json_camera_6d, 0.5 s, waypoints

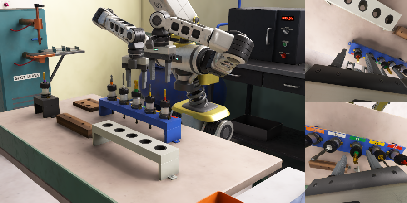R -69 -70 1583, -1 96 28, 92 11 -37, 58. L 27 -87 1372, 0 96 28, -77 -18 61, 58. Base. Camera 561, 0 -96 -28
{"right": {"position": [-0.069, -0.070, 1.583], "rotation": [0.392, -0.255, 0.884, 0.920, 0.115, -0.374], "gripper": 0.058}, "left": {"position": [0.027, -0.087, 1.372], "rotation": [-0.633, 0.220, -0.742, -0.774, -0.179, 0.607], "gripper": 0.058}, "base": [0.000, 0.000, 0.000]}

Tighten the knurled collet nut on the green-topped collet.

{"right": {"position": [-0.070, -0.055, 1.587], "rotation": [0.021, -0.280, 0.960, 1.000, 0.005, -0.021], "gripper": 0.058}, "left": {"position": [0.027, -0.088, 1.373], "rotation": [-0.626, 0.221, -0.748, -0.780, -0.177, 0.601], "gripper": 0.058}, "base": [0.000, 0.000, 0.000]}
